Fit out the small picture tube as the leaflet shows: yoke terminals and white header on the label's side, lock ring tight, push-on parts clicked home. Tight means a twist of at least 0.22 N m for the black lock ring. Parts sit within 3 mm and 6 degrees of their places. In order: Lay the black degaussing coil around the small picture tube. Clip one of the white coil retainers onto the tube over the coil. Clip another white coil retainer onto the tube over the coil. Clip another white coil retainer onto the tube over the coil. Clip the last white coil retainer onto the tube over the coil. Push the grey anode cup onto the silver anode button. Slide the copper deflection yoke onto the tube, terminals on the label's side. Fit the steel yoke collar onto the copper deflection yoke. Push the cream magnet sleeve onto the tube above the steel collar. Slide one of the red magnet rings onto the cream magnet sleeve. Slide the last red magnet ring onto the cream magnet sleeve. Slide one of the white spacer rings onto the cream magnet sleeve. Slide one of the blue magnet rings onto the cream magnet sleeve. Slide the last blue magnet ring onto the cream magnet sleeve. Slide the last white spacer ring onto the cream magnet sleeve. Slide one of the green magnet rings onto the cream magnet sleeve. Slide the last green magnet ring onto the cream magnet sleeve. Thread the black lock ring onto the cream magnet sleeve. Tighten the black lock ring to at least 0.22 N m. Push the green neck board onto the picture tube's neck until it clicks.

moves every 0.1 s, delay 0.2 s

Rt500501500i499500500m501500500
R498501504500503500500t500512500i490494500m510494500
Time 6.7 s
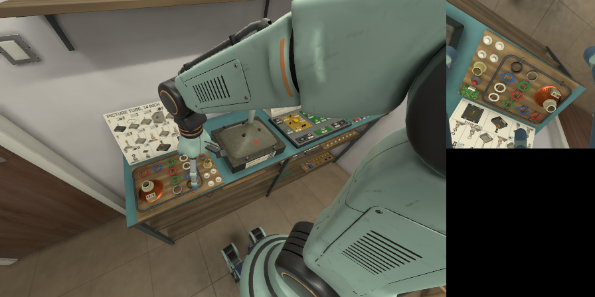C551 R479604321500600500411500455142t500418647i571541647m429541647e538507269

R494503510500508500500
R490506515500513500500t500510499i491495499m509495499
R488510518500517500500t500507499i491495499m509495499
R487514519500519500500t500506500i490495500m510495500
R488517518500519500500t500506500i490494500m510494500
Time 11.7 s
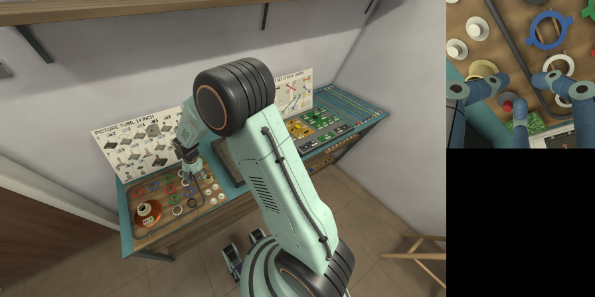C551 R465665343500600500412500548030t500477646i520511646m480511646e502534306

R500510500
R499521500500499500500
R498525500
R498524500
R500520499
R500514500
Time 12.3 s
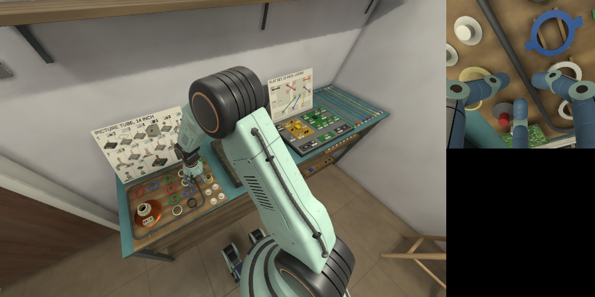C551 R464674343500600500412500547030t500477646i520511646m480511646e499538309

R500507500
hold
hold
Rt500505500i496498500m504498500
hold
Ri496498500m504498500
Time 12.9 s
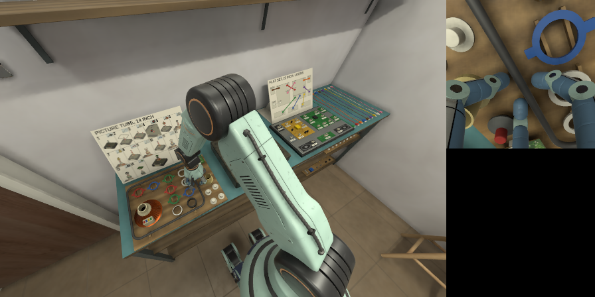C551 R464679343500600500412500547030t500477646i520511646m480511646e497542311

Rt500505500i496498500m504497500
Ri496498500m504498500
Rt500505500i496497500m504497500
Rt500505500i500500499m504498500
Rt500505500i501500500m505497500
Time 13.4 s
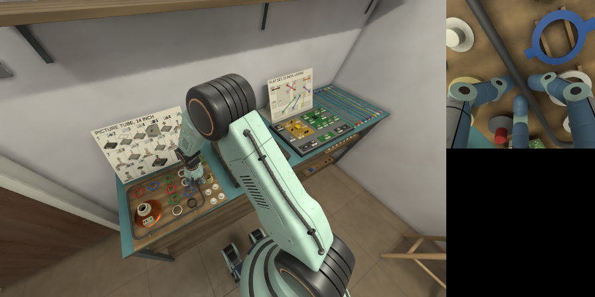C551 R464678343500600500412500547017t500485646i515509647m486508647e497542311

Rt500501500m505497500
Rt500499500m506497500
Rm506497500
Rt500501500i498499499m505498499
Rt500513493i483491490m516491488
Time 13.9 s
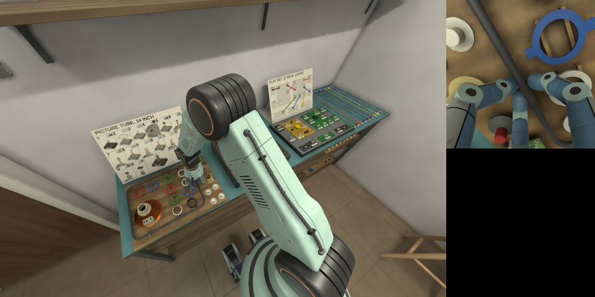C551 R464678343500600500412500547011t500488647i516509647m490505648e497542311

Rt500524485i469483477m529484474
Rt500530478i462479466m536481462
Rt500526480i470483472m533481465
Ri472485474
Rt500499503i503503505m500499502
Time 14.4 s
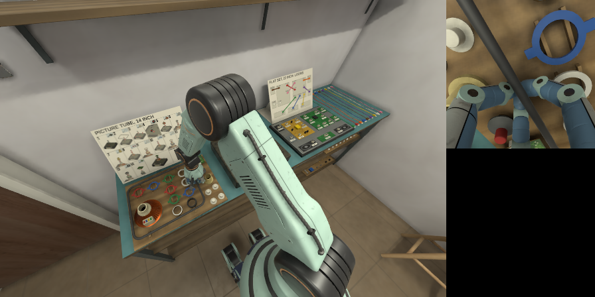C551 R464679343500600500412500547000t500494644i506503642m496503645e497542311

hold
Ri507504504
Rt500502499i499500500m504497498
Rt500516491i482490488m520487485
Rt500526481i468482474m533480469
Rt500531476i465480465m537477459
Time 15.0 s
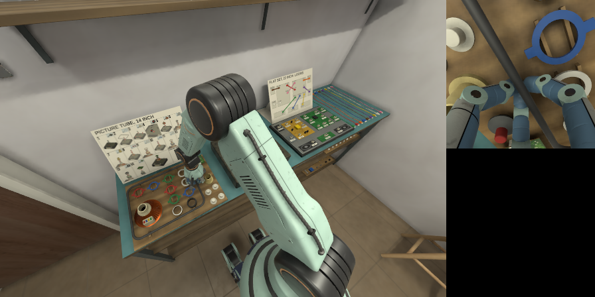C551 R464678343500600500412500547002t500492647i511506646m495504648e497542311

Ri467481467
Rt500527480i469483471m535478464
Rt500522485i475486479m529481473
R500498500t500516490i481489486m522486482
R499488499t500506497i493496496m508495495
R497476498t500499500i501500500m499500500
R494462497t500498500i501501500m498501500
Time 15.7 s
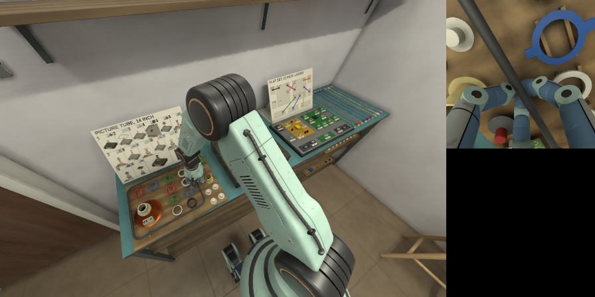C551 R464678343500600500412500547000t500495645i506503644m496504647e497542311

R491453495t500498499i498499499m496502499
R488449493t500498500i499500501
R485449492
R481450490
R478452489
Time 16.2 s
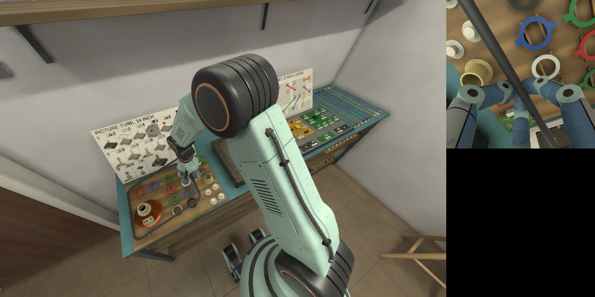C551 R460658341500600500412500547002t500491646i508504645m492506647e503530302

R475455487499500501500i499499499
R471455485498500502500
R469458483498500503500
R468461482498500503500
R465465481498500503500
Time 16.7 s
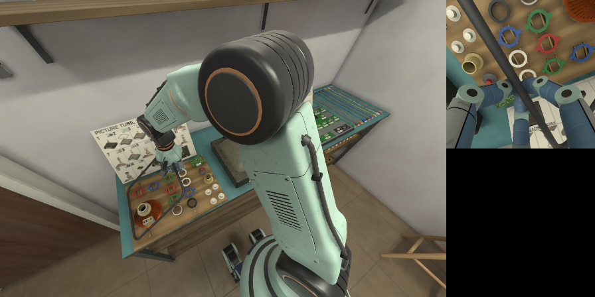C551 R447632335499600500412499547004t500490646i508504646m491506646e507522292

R462468480498500503500i499499499
R459472478498500503500
R458477477498500503500
R456480476498500503500i499500499
R456484476498500503500
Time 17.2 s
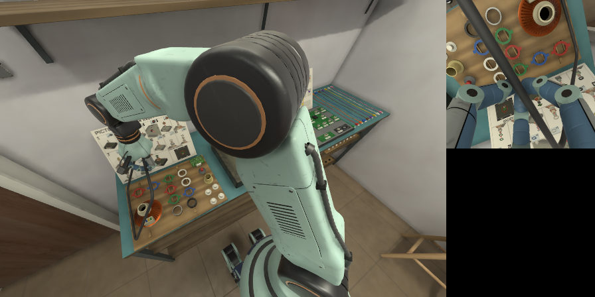C551 R428613324493600497412496547003t500490646i508504645m491506646e504522287

R455488476498500504500i500501500
R455492476498500504500i501501501
R461495478498500503500
R468497482498500503500t500499500m500499500
R477498488i501500501
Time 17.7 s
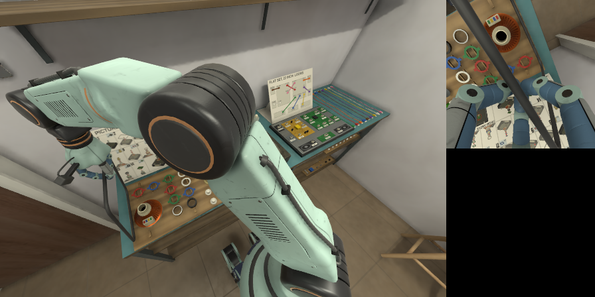C551 R403604311488599494412493547003t500490646i507504645m491506646e491529284

R486498493
R493492496i501501500
R499485499500499501500i501501500
R503474502
R506466504
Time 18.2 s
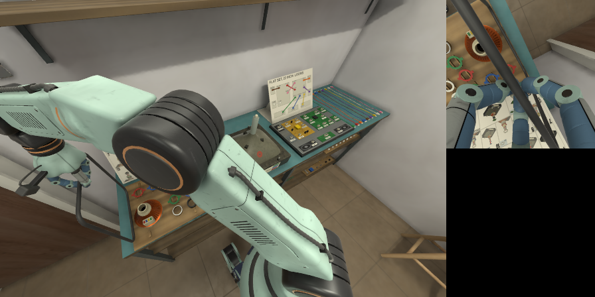C551 R392602305486599492412491548005t500489646i509505646m491506646e483535283

R511461506i499499500
R515459509500500499500
R519466512
R523475514501501499500
R528485517501501499500t500500501i498499499
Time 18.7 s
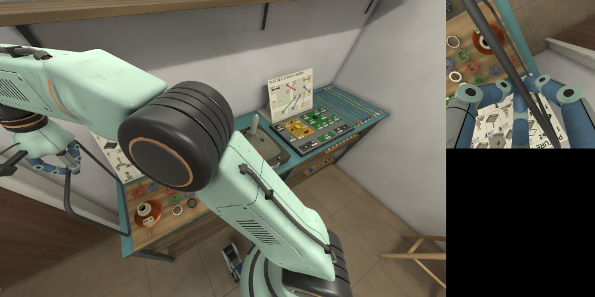C551 R397584307485599492412491547007t500489646i510506647m491505647e487532283

R532494519501500498500
R537498523
R541499525501500498500i498498498m500501500
R544499526501500498500t500500499
R545499527501500498500i498498498
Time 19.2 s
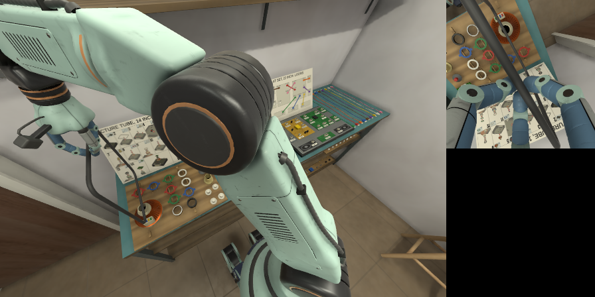C551 R412577317487599493412492547007t500489647i510506647m490505647e499524284

R546499527501500497500
R545499527501501497500i498499499
R545499527501501498500t500501500
R545499527501500498500i497499499
R546500527502500497500
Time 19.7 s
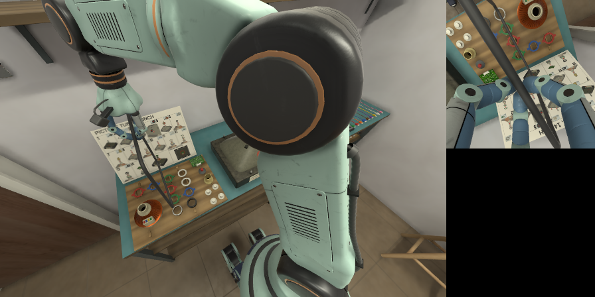C551 R437577331491599495412494548007t500489646i510505646m490506647e514517285

R545500527m501500500
R545499528501500497500
R545499528501500497500
R545500528
R544500526502500498500
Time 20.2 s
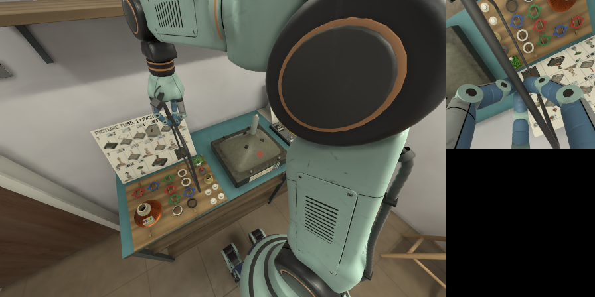C551 R462577346494600497412496548006t500489647i509506647m490506647e524513284

R543500526502500497500
R540500524
R536501522501501498500t500501499m501500499
R532502519501501498500i498498499
R526503516501500498500
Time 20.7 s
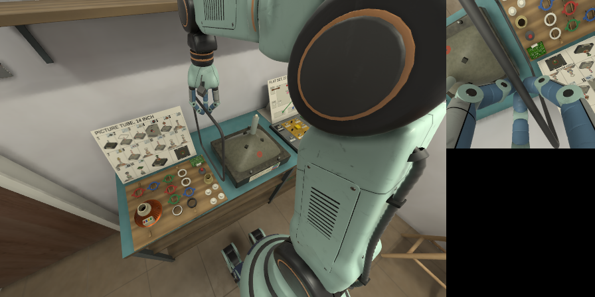C551 R484577359497600498412498548006t500489647i509506647m490506647e529512285

R522503514501500498500
R518503511
R514502509501500499500m501500500
R510501506
R506500503i497498499
